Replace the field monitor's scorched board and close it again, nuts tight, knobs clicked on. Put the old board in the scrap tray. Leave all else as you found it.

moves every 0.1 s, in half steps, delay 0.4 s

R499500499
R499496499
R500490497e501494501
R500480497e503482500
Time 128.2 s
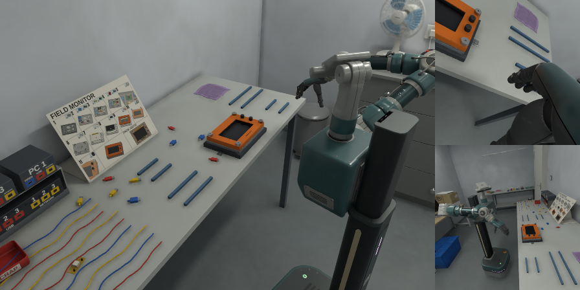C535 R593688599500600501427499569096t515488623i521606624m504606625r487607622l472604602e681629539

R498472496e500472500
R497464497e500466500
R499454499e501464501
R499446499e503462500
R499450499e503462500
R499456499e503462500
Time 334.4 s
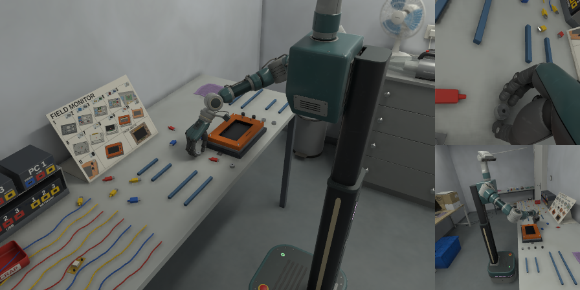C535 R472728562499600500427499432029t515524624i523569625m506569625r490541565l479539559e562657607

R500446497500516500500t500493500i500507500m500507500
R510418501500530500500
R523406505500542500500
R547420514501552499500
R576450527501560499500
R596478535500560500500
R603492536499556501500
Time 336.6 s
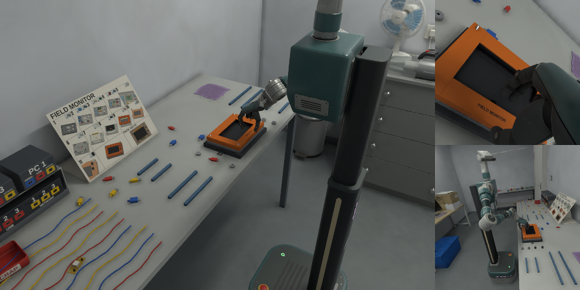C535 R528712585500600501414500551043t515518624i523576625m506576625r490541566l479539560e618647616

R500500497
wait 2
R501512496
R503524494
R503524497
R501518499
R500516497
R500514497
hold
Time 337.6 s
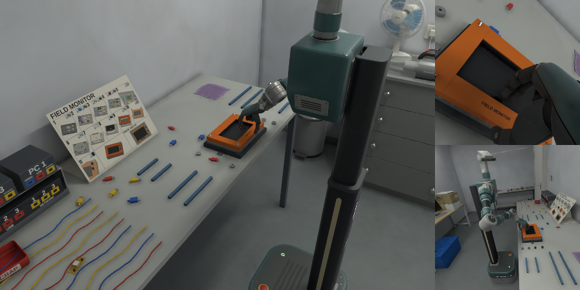C535 R528717585500600501414500551043t515518624i523576625m506576625r490541566l479539560e618649615

R503502497
hold
Rt500506500i500495500m500495500
hold
Rt500505500i500495500m500495500
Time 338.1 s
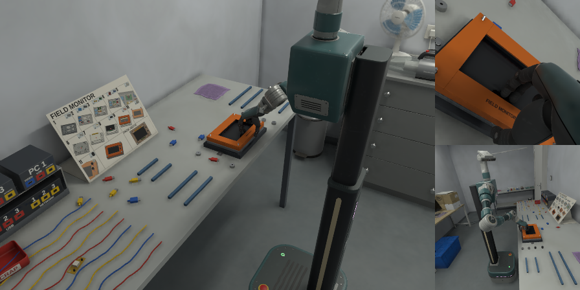C535 R528719584500600501414500551043t515518624i524576625m506576625r490541566l479539560e618650614

Rt500504500i500495500m500495500
Rt500504500i500495500m500495500
Rt500504500i500495500m500495500
Rt500504499i500498499m500498499
Rt501515496i499493498m500494497r500500498l500500498
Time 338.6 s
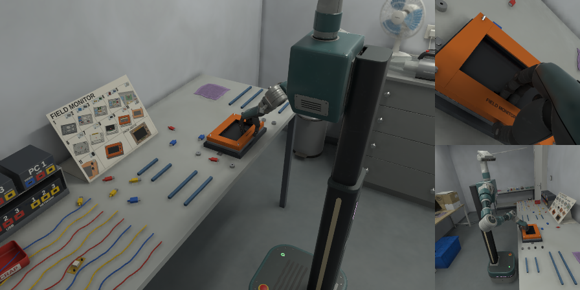C535 R528719584500600501414500551031t515524624i524571625m506570625r490541566l479539560e618650614

Rt502525492i498488497m499489496r500500497
R500500497t502528490i498486496m499487495r500500497l501500497
Ri498485496m499486495r500500497
Rr500500497l501501497
Rr500500497
Ri499486496r500500497l500500498
Rr500501497l500500498
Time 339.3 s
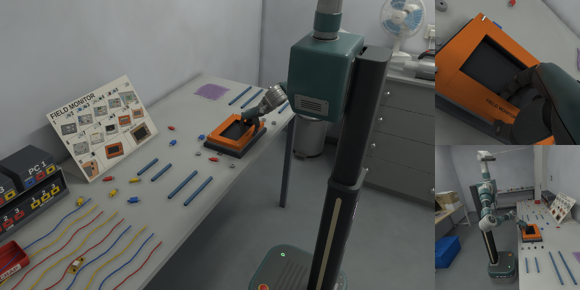C535 R528719584500600501414500551026t515527624i523568625m506568625r490541562l479539557e618650614

R500494497
R500486497r500501498l500501498
R500474497
R500464497
R500460497501500501500r499501499l500501499
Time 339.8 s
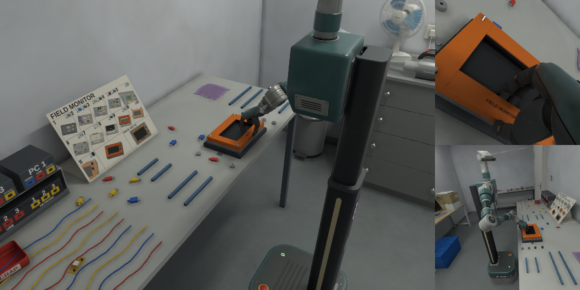C535 R528718584500600501414500551026t515527624i524568625m506568625r490541558l479540553e618650614

R500460497
R500470497
R501482499
R500490497
hold
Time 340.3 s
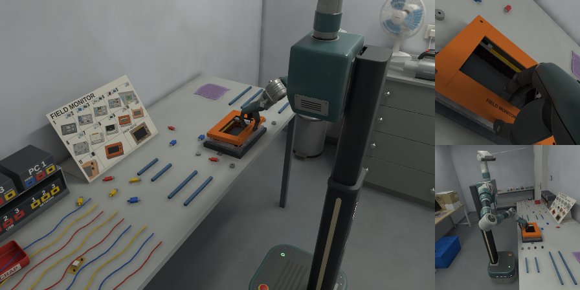C535 R528710584500600501414500551026t515527624i524568625m506568625r490542556l478541551e618647616

hold
hold
R507486531501500501500
R511476565
R516480589
R517492593
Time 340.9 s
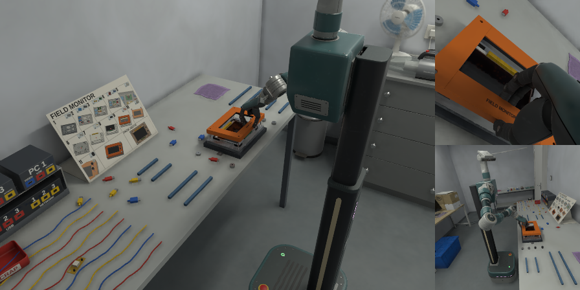C535 R528708584500600501414500551026t515527624i524568625m506568625r489542556l478542551e618646616

R519498594501500501500
R517498593
R517498593
R516496594
R518496596503500503500
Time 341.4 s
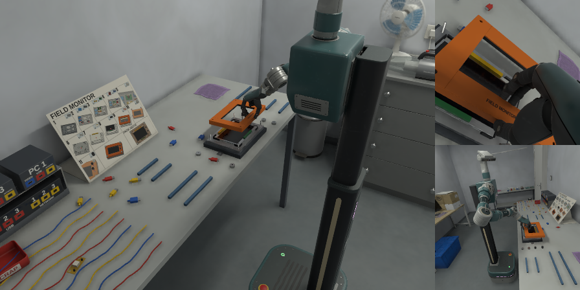C535 R532705606500600501414499551026t515527624i524568625m506569625r489542556l478542551e627628620

R518498596
R516498594
R516496594
R519496594
R519498594500502503500
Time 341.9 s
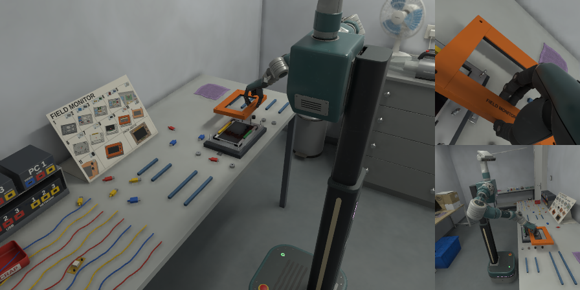C535 R536705629499600502414498551026t515527624i524568625m506569625r489542556l478542551e631617620

R517498593
R517498593501500501500
R517498593
R516504591503500503500
R514520584
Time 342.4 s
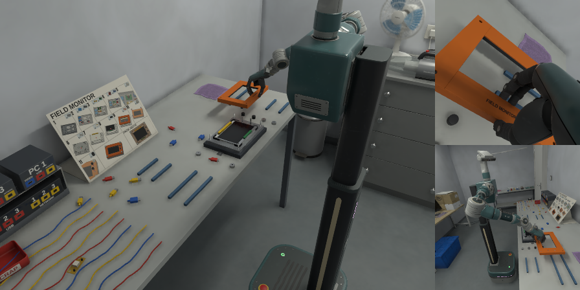C535 R540704658497600501415497552026t515527624i524568625m506569625r489542556l478542551e631616620

R514540576
R510558551t504526491i498485496e458558504
R507566525
R503548508
R503526500503500500500
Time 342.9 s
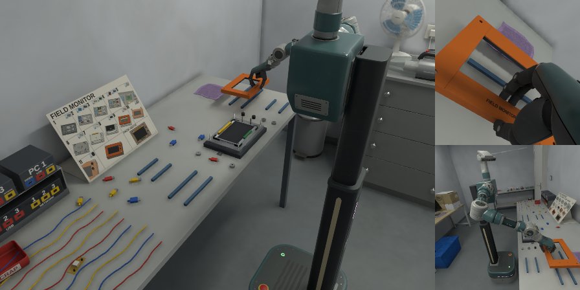C535 R544709682496600502415495552026t515527624i524568625m506569625r489542556l478542551e624626622

R501506499
hold
R498496496501500501500
hold
hold
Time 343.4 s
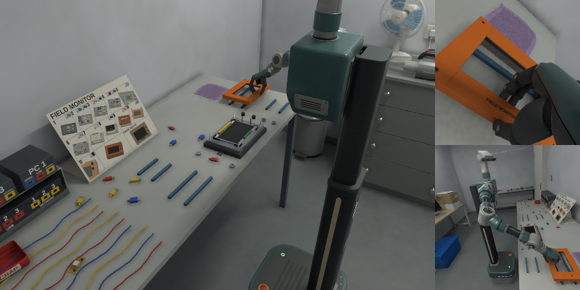C535 R545720686496600502414495552026t516527624i523568626m506568625r489542556l478542551e619634621

hold
hold
hold
R500494494t501526491
hold
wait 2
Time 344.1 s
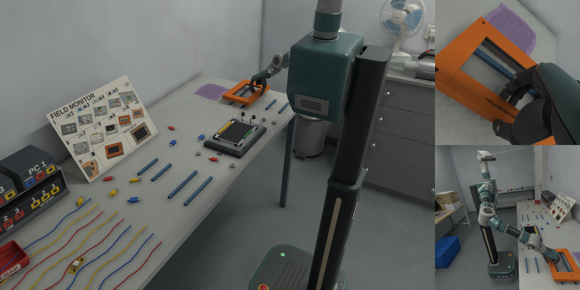C535 R545720686495600503414495552026t516527624i523568626m506568625r489542556l478542551e619634621

R500502497501498501500
R501508496500498503500
R501512496
R500508497500498500500
R500506497
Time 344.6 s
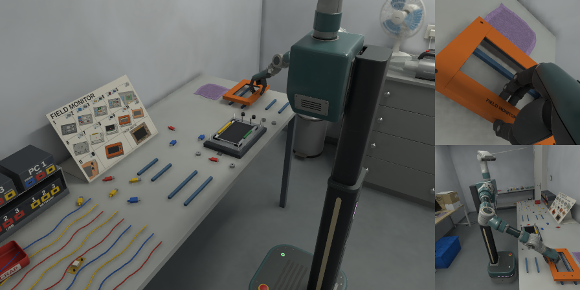C535 R545720686495600503414494551026t515527624i523568626m506568625r489542556l478542551e619634621

R498504496
R501502496501500501500
hold
hold
hold
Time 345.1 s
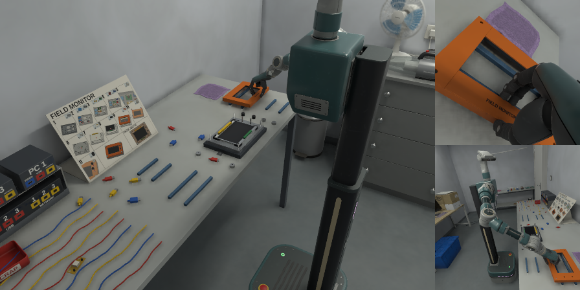C535 R545723686495600502414494550026t515527624i523568626m506568625r489542556l478542551e618637621

R500496497500500500500t502520494i499488497m500489496
Rt500507499i500496499m500496499
Rt500499500i500501500m500501500
Rt500499500
Rt500499500i500502500m500502500
Rt500498500i500502500m500502500
Rt500494500i500505500m500505500r500499501l500499501
Rt500494500i500505500m500505500r501497503l500500503
Ri500503500m500503500r500499506l500499503
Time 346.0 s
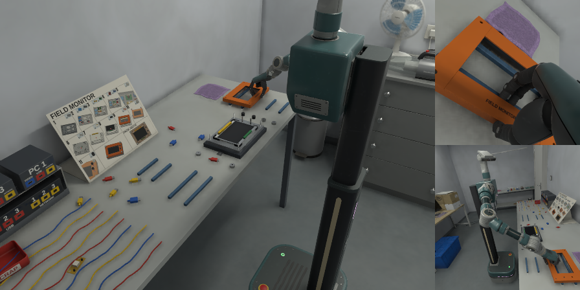C535 R545723686494600502414494550032t515524624i524571626m506571626r489542556l478542551e618637621

Rr500499505l501498506
hold
Rr500500502l500500503
Rr500500502l500500502
Rr500500502
Rr500500502l501500501
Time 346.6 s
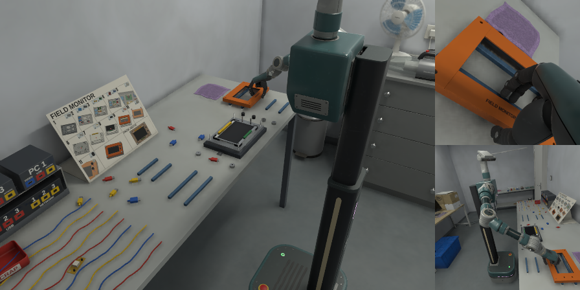C535 R545723686494600502414494550042t515518624i524575626m506575626r490540562l478539556e618637621

Rr500500502
R500484497
R500468497t500503500i500496500m500497500
R501448496t500509500i500491500m500491500
R500434494t500503499i500498499m500498499
R501430496t501512498i499494499m500494498r500501498l500500499
R498438496t500503500i500495500m500495500r500501500l500499500
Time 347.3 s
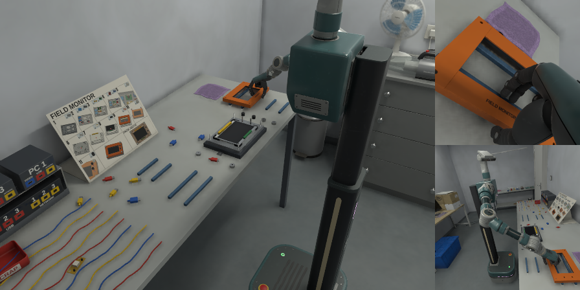C535 R545720687494600502414494550041t515519624i524574626m506575626r490540566l479539559e619635621

R498458496i500496501m500496501r500500501
R500476497t499500501i501498500m500497501l500500501
Rt500509498i500495498m500496498r500500499l500501499
Rt500501500i500499500m500499500r500500499l501500500
Rt500499500r500499500
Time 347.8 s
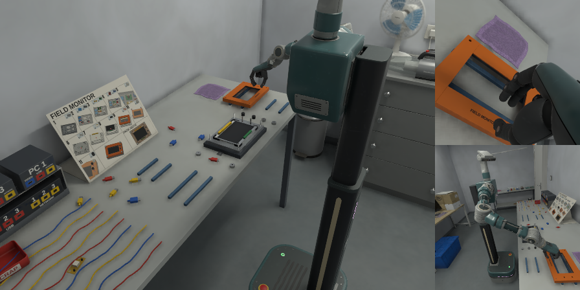C535 R545706686494600503414494550022t515528624i523566625m506566625r490541565l479539559e624625622

Rt500497501r500500501l500500501
hold
hold
Re501516496
Re504522493
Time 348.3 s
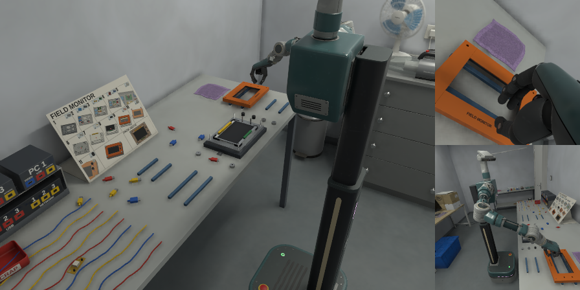C535 R545704686494600502413494550019t515529624i524564626m506564625r490540566l478539560e624625622

R500498494e503528491
Re501532490
Re501532490
Re501532490
Re500536489
Re498536487
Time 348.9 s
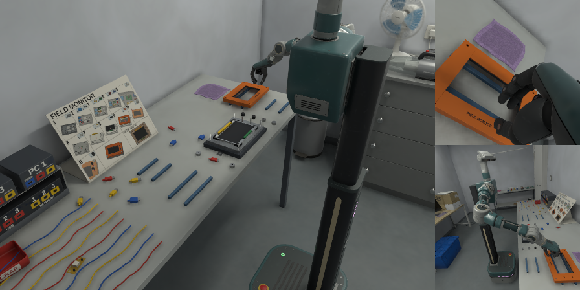C535 R545704686494600502413494550019t515530624i524564626m506564625r490540566l478539560e625629620

hold
hold
hold
R494498456503500503500
R487498414504502507500
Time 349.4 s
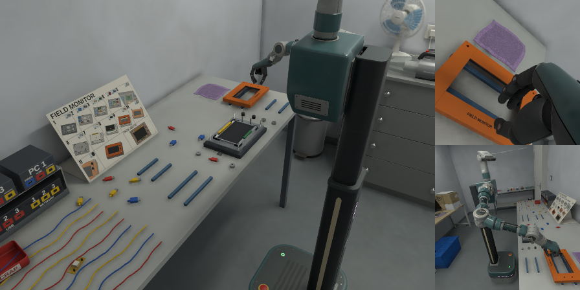C535 R545704686494600502413494550019t515530624i524564626m506564625r490540566l478539560e626636618

R483498392506500508500
R482496393506500508500
R479500393503500508500
R479500393502500510500e530502482
R481500392505500510500e538546465
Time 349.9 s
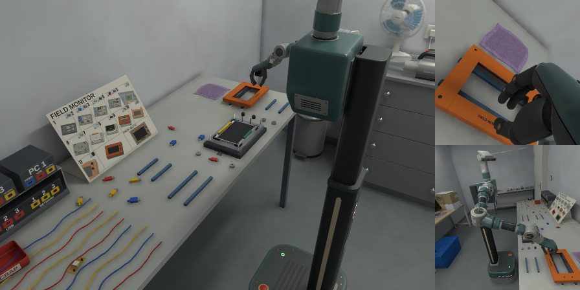C535 R543704673491599506414489550019t515530624i524564626m506564625r490540566l478539560e632627618

R485500393505500510500
R485498396506500508500
R484500397506502508500
R482500396506502508500
R482500396505500510500
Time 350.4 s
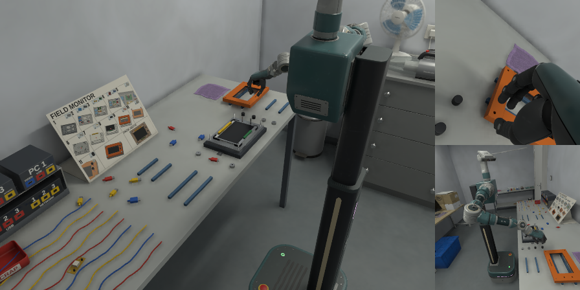C535 R537705645483598510415481549019t515530624i524564626m506564625r490540566l478539560e641631611

R482500396504500507500e510568433
R482500396504500507500e506564429
R481500395506500508500e503564421
R481502395505500510500e500562412
R482502396505500510500
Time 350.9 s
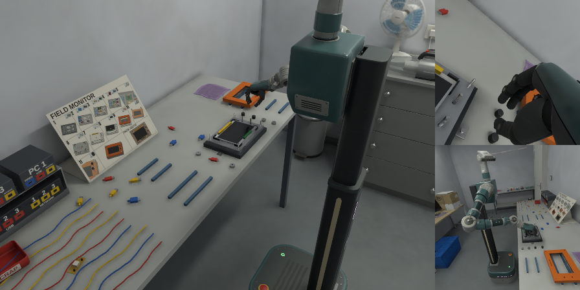C535 R533705619476596515417472549019t515530624i524564626m506564625r490540566l478539560e647654592

R482508399506500508500
R486530418506500508500
R491550445506500508500
R496546469
R498528482500498503500
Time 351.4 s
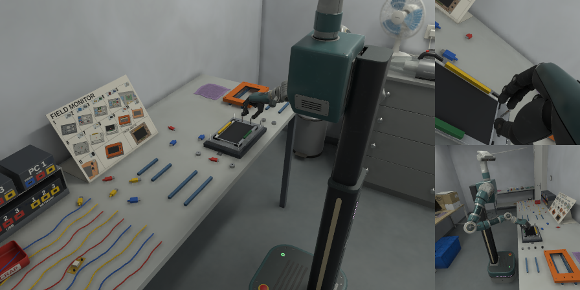C535 R529705594470593519420464548019t515530624i524564626m506564625r490540566l478539560e646671567

R497512492
hold
hold
hold
hold
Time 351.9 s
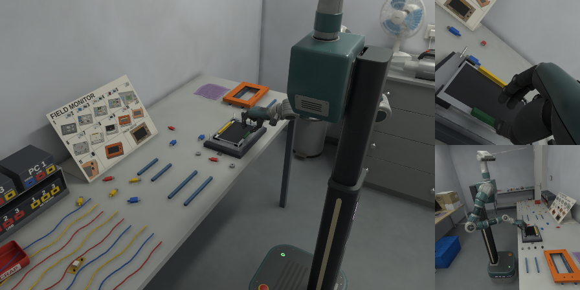C535 R527714583465591522422459546019t515530624i524564626m506564625r490540566l478539560e646675553

R500500500
R499502501
R497504503
hold
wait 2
R500510497
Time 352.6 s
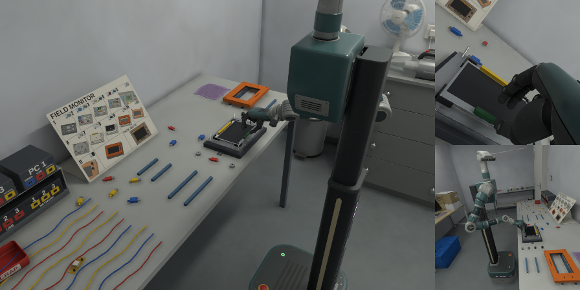C535 R527715584465591522421459546019t515530624i524564626m506564625r490540566l478539560e646675553

R501520496
R501522496
R500518497501502501500
R499514499
R499512499
R500508500
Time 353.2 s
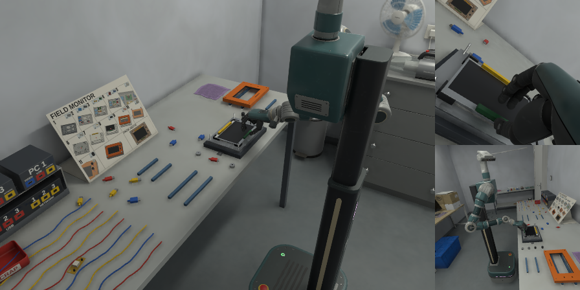C535 R527718584465591522421459546019t515530624i524564626m506564625r490540566l478539560e645675551

hold
R499506499t499497501
Rt499500501i500496500m500497500
Rt499502501i500494500m500495500
Rt500503501i500494500m500495500
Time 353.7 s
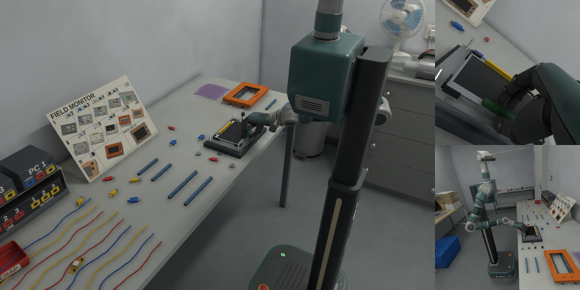C535 R527720584464591522422458547017t516532624i524564626m506564625r490540566l478539560e645676549

Rt500503501i500494500m500495500
Rt500499500i500498499m500499499
Rt501507498i499495498m500496498r500500499l501500499
Rt501515494i498491496m500493496r500500497l501500497
Rt502520492i498488496m500490496
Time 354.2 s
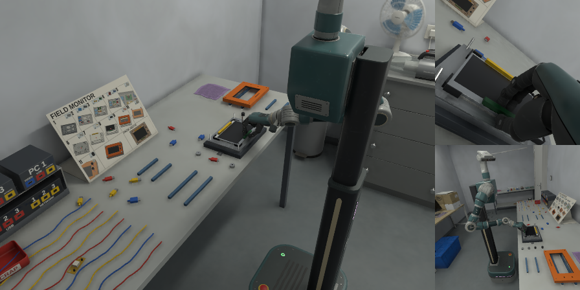C535 R527720584464591522422458547008t515536625i524559626m506560626r490540566l478539560e645676549

Rr500500497l501500497
Ri497488495m499489495r500500497l501500497
Ri497487495r500500497
Rr500500497l500500498
hold
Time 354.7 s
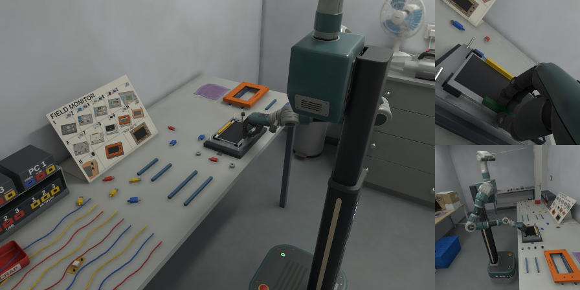C535 R527721584465591522422458547005t515539623i525558626m507559625r490540563l479539556e645676548

R500502500r500501497l500500498
R500496500
R500488497e506496517
R500476497r500501498l500501499e508494521
R499470499e508492518
R499478499e505494510
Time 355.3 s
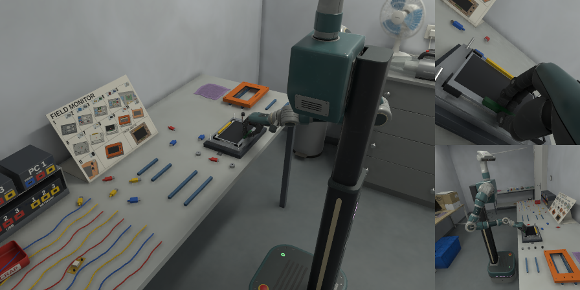C535 R527720584465591522422458547004t515538623i524558626m506558625r490541558l479539553e645676549

R500490497i498489496r499501499l500501499e502498504
Re501500501
hold
R494496497
R474476484
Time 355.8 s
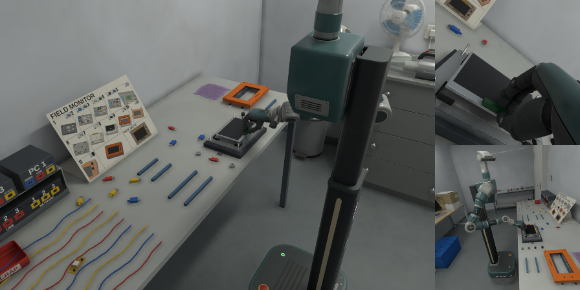C535 R527716584465591522422458547004t515538623i524557625m506558625r490542556l478540552e646675552

R449458469
R429466456
R416486449
R409498445
R410500444500500500500e406540478
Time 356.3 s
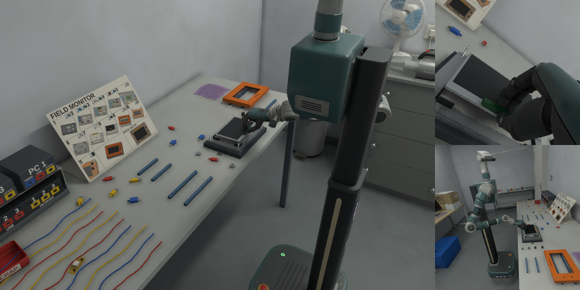C535 R524712582465591522422458547004t515538623i525557626m506558625r490542556l478541551e642678552

R410500444e408532513
R412498445500500500500e405524537
R413498446e401518545
R413500444e395512545
R413500444e390504542
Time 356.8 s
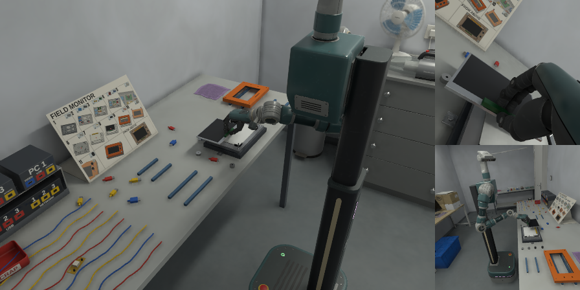C535 R502710568466591522422459547004t515538623i525557626m506558625r490542556l478541551e618690547

R415498445500502500500e393500521
R415498445e400496487
R413498444e407494462
R412498442e406486472
R413500444e397476499
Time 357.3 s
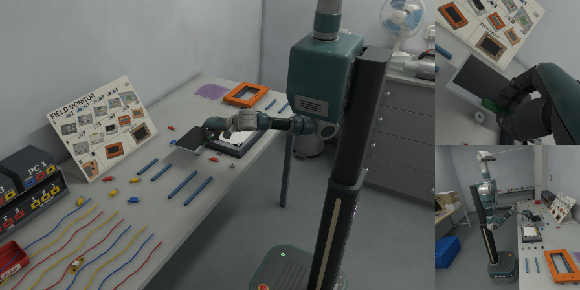C535 R478710554466591523422459547004t515538623i525557626m506558625r490542556l478541551e590693556

R417512448500500500500e393464515
R425528452e400458516
R446550464e424464514
R471564478e450474513
R490552490e471482511
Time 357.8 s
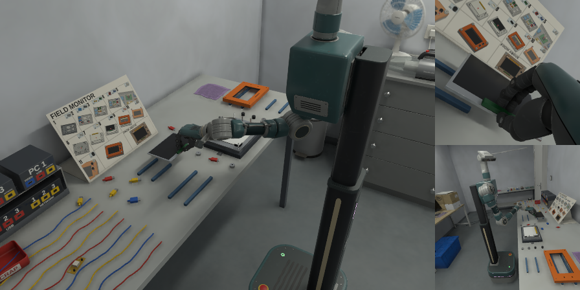C535 R455710539467591523422460548004t515538623i525557626m506558625r490542556l478541551e563687552

R496526496500500500500e482488505
R498508496t503518493i497488495r500501500l500501500e490496502
hold
hold
hold
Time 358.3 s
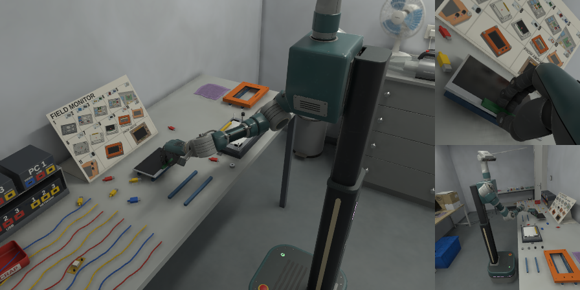C535 R444723533467592523423460549004t515538623i525557626m506558625r490542556l478541551e550681554

hold
hold
hold
R504498498
hold
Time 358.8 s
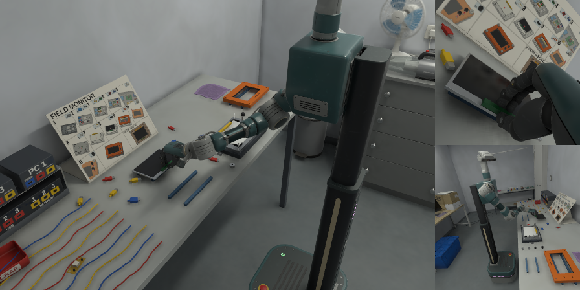C535 R444724533467592523422460549004t515538623i524557625m506558625r490543556l478542551e550681555

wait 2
R501508499502502504500
R500514500503504506500e490494499
R501516499e487490505
R500510500e489490506
Re494496503
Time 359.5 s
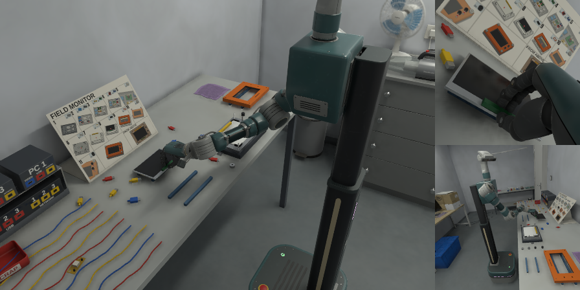C535 R444724533467591524423459549004t515538623i524557625m506558625r490543556l478542551e550681554

hold
hold
hold
R500502500t502509497i498494498m500495498
Rt500501500i500499500m500499500
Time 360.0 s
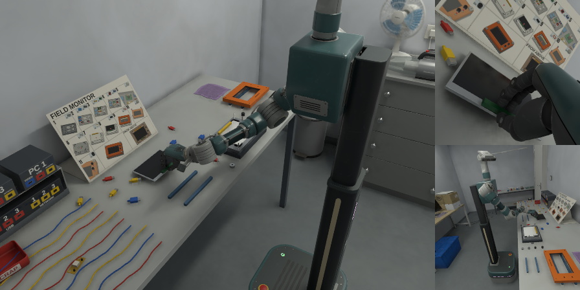C535 R444727533466591525424458550004t515538624i524557625m506558625r490543556l478542551e548680555

Rt500499500i500501500m500501500
Rt500499500i500502500m500502500
Rt500498500i500502500m500502500
Rt500498500i500502500m500502500
Rt500496500i500503500m500503500
